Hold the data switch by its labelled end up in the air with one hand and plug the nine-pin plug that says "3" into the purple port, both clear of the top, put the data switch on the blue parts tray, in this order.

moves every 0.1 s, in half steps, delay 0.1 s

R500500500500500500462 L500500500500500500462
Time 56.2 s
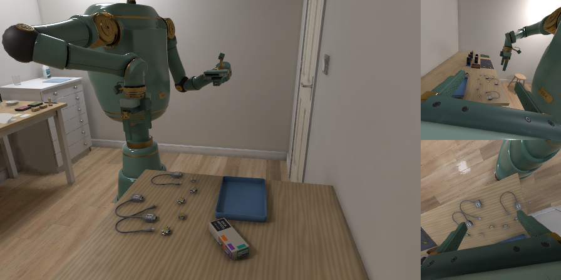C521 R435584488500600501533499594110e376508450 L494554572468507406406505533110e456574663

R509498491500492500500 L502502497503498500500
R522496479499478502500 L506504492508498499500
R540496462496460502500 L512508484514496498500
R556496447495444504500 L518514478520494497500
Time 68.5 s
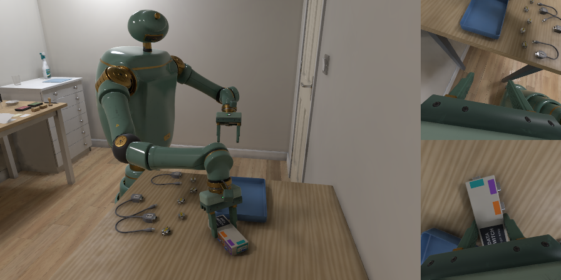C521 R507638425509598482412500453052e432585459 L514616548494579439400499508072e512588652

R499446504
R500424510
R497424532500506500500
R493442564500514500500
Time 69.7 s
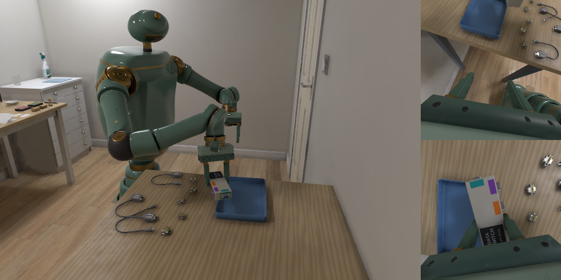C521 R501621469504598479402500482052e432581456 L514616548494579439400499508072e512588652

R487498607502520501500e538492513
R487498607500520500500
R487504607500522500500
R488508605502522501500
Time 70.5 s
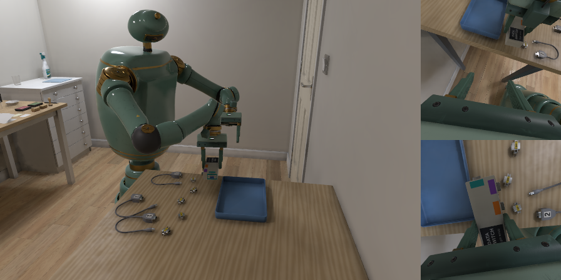C521 R497628505498598478400500507052e447582465 L514616548494579439400499508072e512588652

R499524509501502498500
R500510503
hold
hold
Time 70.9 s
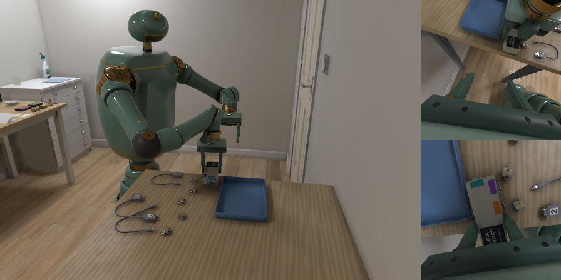C521 R497631506499598479400500508052e446585466 L514616548494579439400499508072e512588652

hold
R499510502
R498520503499500502500
R498526503497500500500
R499524502
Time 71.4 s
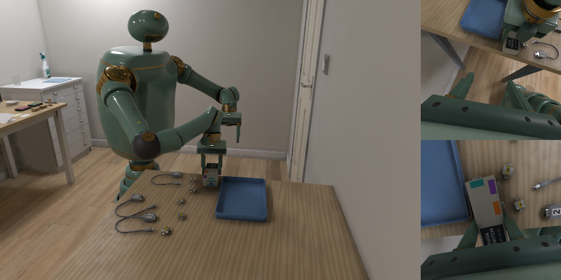C521 R497634507498598479400500508052e445588468 L514616548494579439400499508072e512588652

R498518503
R499510502
hold
hold
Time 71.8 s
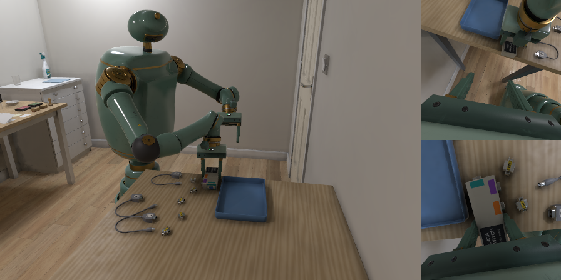C521 R497637507498598478400500508052e445590468 L514616548494579439400499508072e512588652

hold
R500498500
hold
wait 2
R500500500500500500513
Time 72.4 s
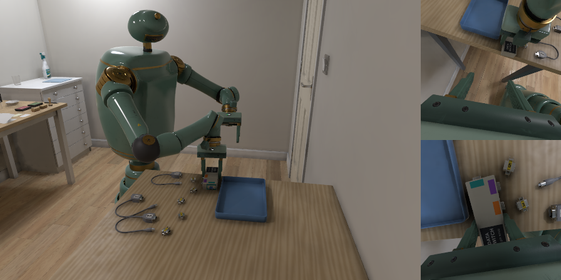C521 R497637507499598478400500508052e445589468 L514616548494579439400499508072e512588652

hold
hold
hold
R497498500
R498484506 L496500495
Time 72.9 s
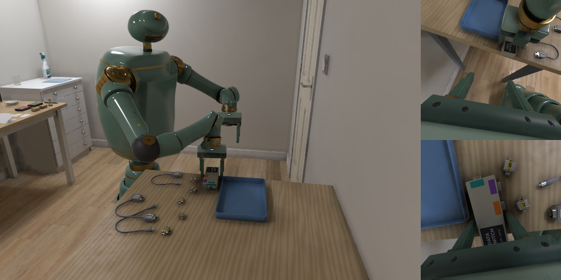C521 R497637507498598478400500508065e445590468 L514616548494579439400499508072e512588652

R499466509500502500500 L492502487
R490444507500494500500 L486506478
R473428500503482502500 L484510471
R444436479505464504500 L480512466
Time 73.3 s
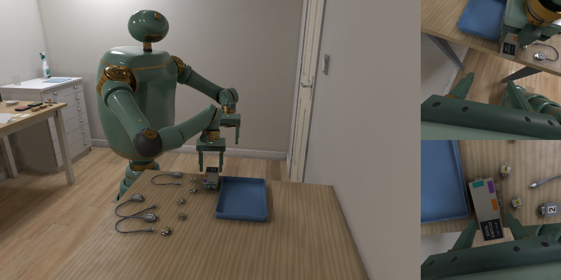C521 R494627508500598479400500502065e447581464 L512618544494579439400499509072e512589648

R414462455507446507500e412490444 L477512461
R402482434509434509500e374510446 L476512458
R405490424509430509500 L478512459
R413494415507428507500 L478512459
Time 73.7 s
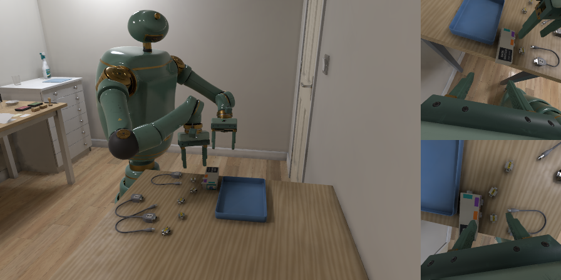C521 R476621496503599486409497460065e423581453 L507620535494579439400499509072e512592639

R420498410507428507500 L478512462
R419502414507432507500e354446481 L477512464
R418506426507438507500e368408484 L480510463
R418508443505442506500e400352485 L480510466
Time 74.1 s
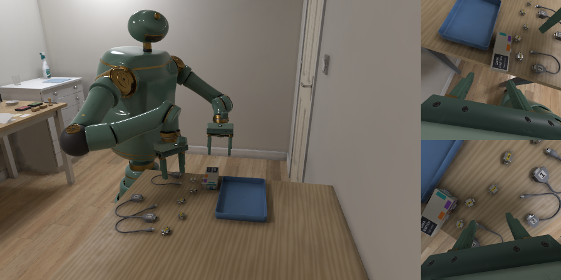C521 R459622478503600494438497422065e393569448 L503623527494579439400499508072e510594631

R424512465504450505500e449302488 L484508471
R428514483502458504500e486302502 L486508475
R426516486505464504500 L488506476
R422516485505466504500 L486508475
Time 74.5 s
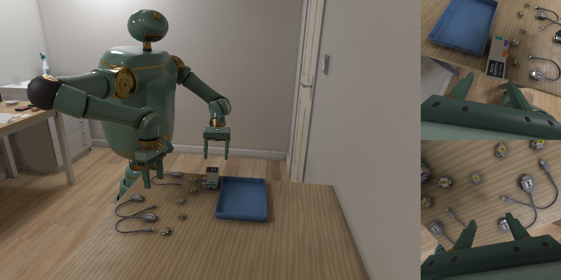C521 R443625472502600497466497406065e386532448 L500625521494579439400499508072e508595625

R426514486505468504500 L486506475500500497500
R441512492505476504500 L488506482
R464508496503484502500 L494502488
R482504497
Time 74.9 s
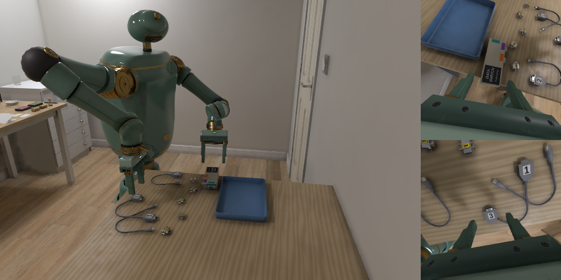C521 R431628470500600500484500401065e384520452 L498626517495579439400500508072e507595621

hold
hold
hold
R500514503500500500481 L498514489
R500528503 L495528476
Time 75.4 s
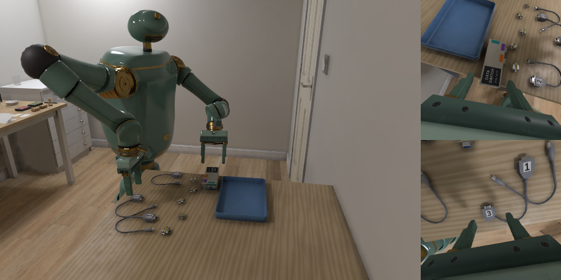C521 R431628470500600500485500401065e384521452 L498627516495579439400500508072e507596620

R499538502 L492538467499500502500
R499540502 L495538466499498502500
R498534503 L496532472
R499522502 L497522480
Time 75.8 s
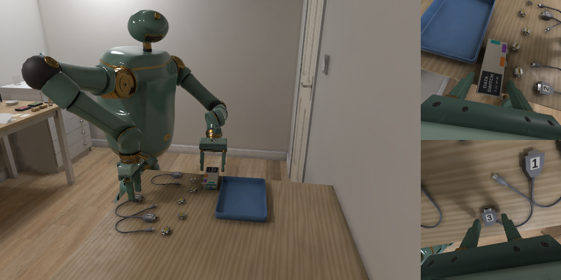C521 R431637470500600500485500401046e384530449 L497634510495579439400499508072e503598615

R500510503 L499510492500500500500
L500502497
hold
hold
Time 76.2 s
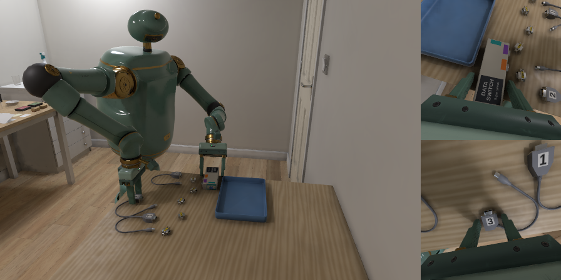C521 R431639471500600500485500401046e384531449 L497637508495579439400499508072e502599613

R498500499500500500460 L499498502500500500460
R498500499500500500460 L499498502500500500460
R500500500500500500465 L500500500500500500460
L500500500500500500490
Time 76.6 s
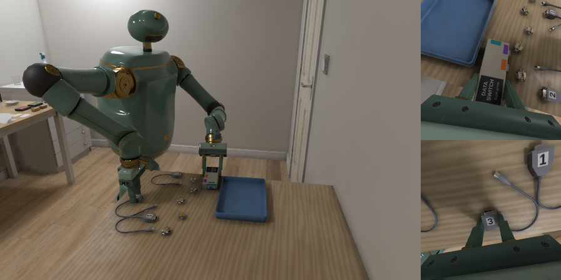C521 R431639470500600500485500401030e384531449 L496637508494579439400499508052e502599614

L500500500500500500490
L500500500500500500490
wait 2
R500496500 L500496500
R501480498 L500484500
R508462496 L500468500
R514440495 L498448499
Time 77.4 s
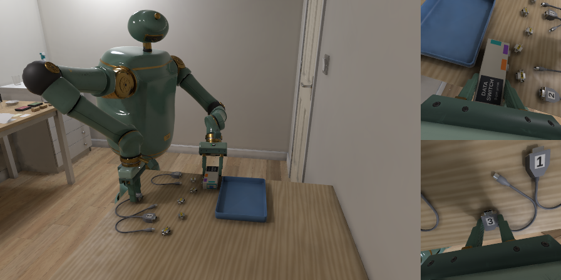C521 R431635470500600500485500401030e384528450 L497634508495579439400499508052e503597613

R521424495 L498434499498500499500e532456493
R531414498501500498500 L501426496500502497500e540440489
R542410503501500496500e494450525 L505422494501502496500
R551410507501500496500 L505420489499502494500
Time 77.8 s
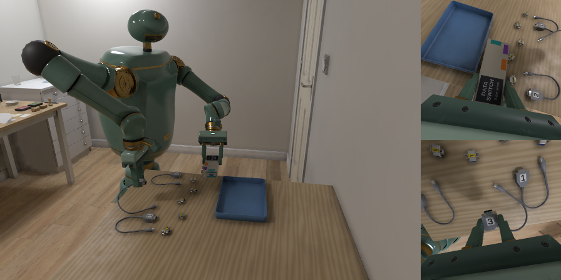C521 R438618469502600500485500401030e384515455 L497619507496579439400501508052e510587611

R556414511501500496500 L508420486499504492500
R557416514502500494500 L512420484499504492500
R559416513500500493500 L514420481500504490500
R562418517500500493500 L515422479500504490500
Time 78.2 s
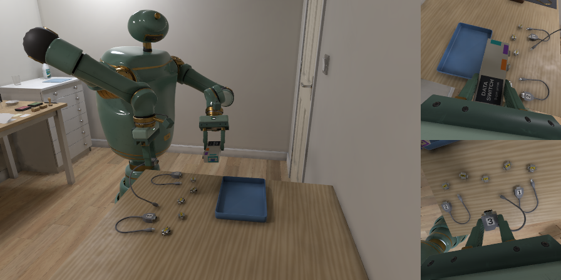C521 R450600471505600500485500401030e385508458 L499603503499579439401507511052e513576606

R565424522501500491500 L515424479499504487500
R574438531502500487500 L512424477499506487500
R581454539500502483500 L506424477499506487500
R578472539500502483500e557476507 L495434484498504489500
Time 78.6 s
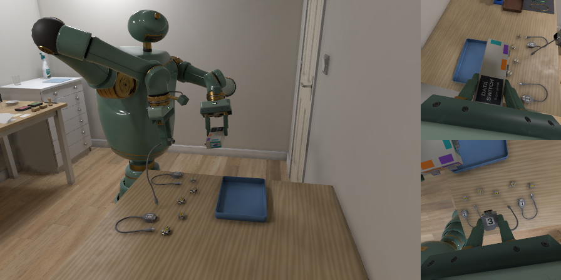C521 R464586477513599499484502401030e394502460 L502587498503580439402516515052e514563600

R568484532501500486500e551480507 L485450489497502490500
R552490520503500490500e539490504 L479466495499502494500
R537492510501500491500 L480478498500502497500
R519496504
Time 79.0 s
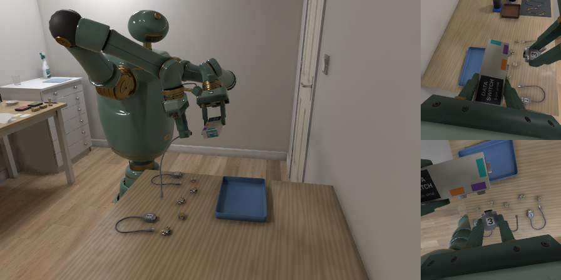C521 R476584482520598500484503401030e403499461 L499580497506579439403520516052e514557597

L494496501
hold
R500498500
hold
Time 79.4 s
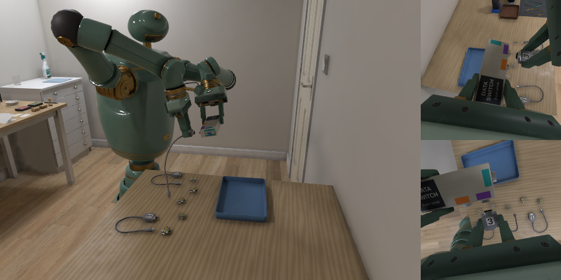C521 R477584482521598500484503401030e403499461 L498579497506579439404520517052e514557597

hold
hold
hold
hold
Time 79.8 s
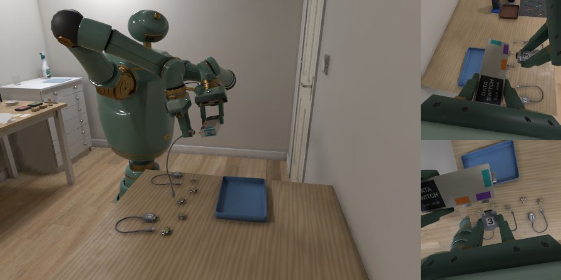C521 R477584482521598500484503401030e403499461 L498579497506579439404520517052e514557597

hold
hold
hold
hold
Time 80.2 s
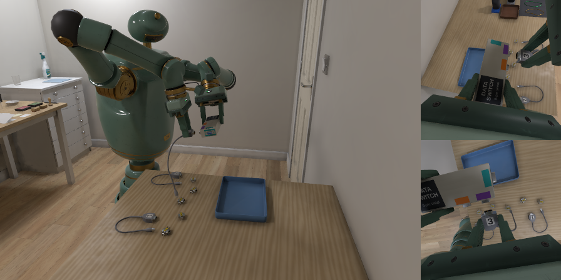C521 R477584482521598500484503401030e403499461 L498579497506579439404520517052e514557597

hold
R508498499502502501500
R518498498
R518498498
